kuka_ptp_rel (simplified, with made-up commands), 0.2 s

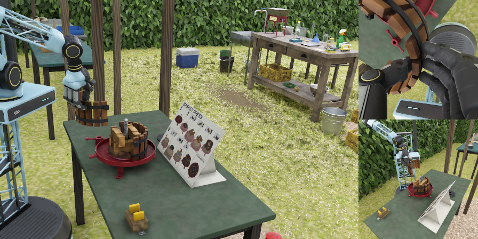R joints 79 45 98 134 145 -56 -34, 456 46 333, -6 27 -96, -25 -93 -25, 10, tips 0 -17 175, 30 13 178, 0 16 178, -30 12 177. Torso joints 533. Base. Camera 1347 -1261 909, -28 88 -38, 94 33 6

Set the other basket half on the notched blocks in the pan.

PTP_REL {A1 3.84, A2 -1.74, A3 -0.16, A4 0.74, A5 0.92, A6 2.32, A7 3.95}
GRIP(0.0)
